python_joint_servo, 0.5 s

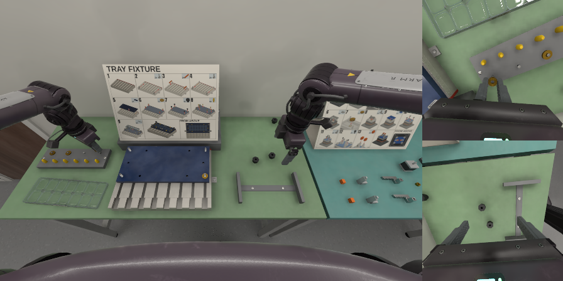R joints 107 48 -123 101 -69 7 51, 482 -258 136, 0 0 -100, -100 0 0, 110. L joints 91 54 -122 60 -62 16 72, 531 485 58, 0 0 -100, 48 88 0, 20. Torso joints 819. Base. Head 0 54. Camera 131 1 670, 58 0 -81, 0 -100 0
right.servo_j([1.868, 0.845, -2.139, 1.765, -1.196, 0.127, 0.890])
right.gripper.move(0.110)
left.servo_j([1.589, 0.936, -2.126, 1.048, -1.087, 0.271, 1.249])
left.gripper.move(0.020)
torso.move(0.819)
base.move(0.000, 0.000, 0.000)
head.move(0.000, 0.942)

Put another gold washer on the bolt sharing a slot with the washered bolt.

right.servo_j([1.858, 0.842, -2.142, 1.758, -1.187, 0.122, 0.889])
left.servo_j([1.693, 0.954, -2.042, 1.334, -1.218, 0.156, 1.545])
left.gripper.move(0.000)
torso.move(0.824)
